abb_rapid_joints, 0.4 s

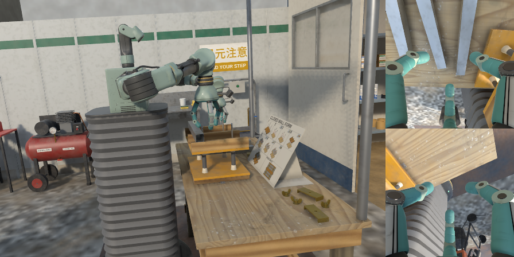R joints 100 82 -84 121 -127 128 -40, 351 -423 313, 1 0 -100, -82 -57 0, 60, tips 0 -38 146, 32 19 147, -33 19 146. L joints 89 50 -97 89 -120 98 -47, 532 328 181, 0 0 -100, 55 -84 0, 74, tips 0 44 146, 39 -23 147, -39 -22 146. Torso joints 431. Base. Camera 196 -1529 537, 8 97 -21, 99 -10 -7
T_ROB_R: MoveAbsJ [99.5,81.9,-84.0,121.0,-126.8,128.0,-40.2], vmax, fine, tool0;
T_ROB_R: g_MoveTo 59.6;
T_ROB_R: Set_thumb [0.0,-38.1,146.4];
T_ROB_R: Set_index [32.4,18.6,146.6];
T_ROB_R: Set_middle [-32.8,18.9,146.3];
T_ROB_L: MoveAbsJ [88.7,50.3,-97.4,89.3,-120.5,97.9,-47.5], vmax, fine, tool0;
T_ROB_L: g_MoveTo 73.5;
T_ROB_L: Set_thumb [0.0,44.4,146.1];
T_ROB_L: Set_index [38.9,-22.7,146.6];
T_ROB_L: Set_middle [-38.9,-22.3,146.4];
Set_torso [430.7];
Set_base [0.0,0.0,0.0];

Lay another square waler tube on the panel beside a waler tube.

T_ROB_R: g_MoveTo 59.3;
T_ROB_R: Set_thumb [0.0,-37.7,146.5];
T_ROB_R: Set_index [32.6,18.6,146.6];
T_ROB_R: Set_middle [-32.6,18.7,146.3];
T_ROB_L: MoveAbsJ [77.3,44.7,-98.2,62.5,-114.1,83.4,-79.7], vmax, fine, tool0;
T_ROB_L: Set_thumb [0.0,44.6,146.1];
T_ROB_L: Set_index [38.5,-22.1,145.9];
T_ROB_L: Set_middle [-39.2,-22.4,146.4];
